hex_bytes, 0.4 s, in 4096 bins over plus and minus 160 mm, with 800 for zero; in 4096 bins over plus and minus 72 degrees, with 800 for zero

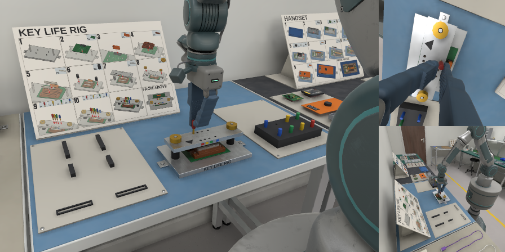R 26 317 647, -3 100 2, -47 -3 88, 9. Base. Camera 396, 1 45 89, 100 -2 0

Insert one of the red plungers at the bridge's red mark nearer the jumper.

7FC7FC893800800800EB1800800800
